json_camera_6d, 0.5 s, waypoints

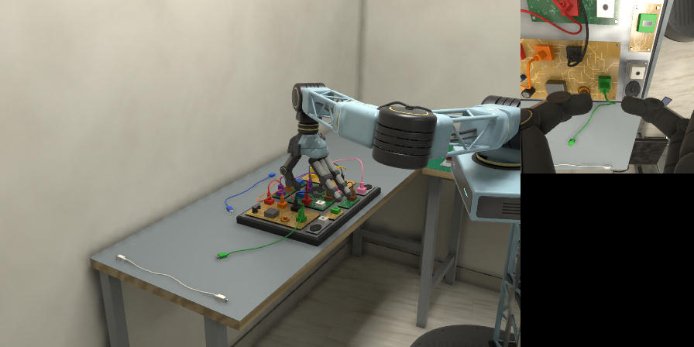R 135 51 1578, -1 96 27, 81 17 -56, 34, tips 0 -30 158, 30 121 160, 0 27 160, -30 122 159. Base. Camera 739, -3 -93 -36
{"arm": {"position": [0.135, 0.051, 1.578], "rotation": [0.580, -0.217, 0.785, 0.814, 0.167, -0.556], "gripper": 0.034, "thumb": [0.000, -0.030, 0.158], "index": [0.030, 0.121, 0.160], "middle": [0.000, 0.027, 0.160], "ring": [-0.030, 0.122, 0.159]}, "base": [0.000, 0.000, 0.000]}

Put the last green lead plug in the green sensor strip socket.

{"arm": {"position": [0.135, 0.046, 1.576], "rotation": [0.581, -0.222, 0.783, 0.814, 0.168, -0.556], "gripper": 0.030, "thumb": [0.000, -0.028, 0.157], "index": [0.030, 0.125, 0.157], "middle": [0.000, 0.025, 0.159], "ring": [-0.030, 0.125, 0.157]}, "base": [0.000, 0.000, 0.000]}
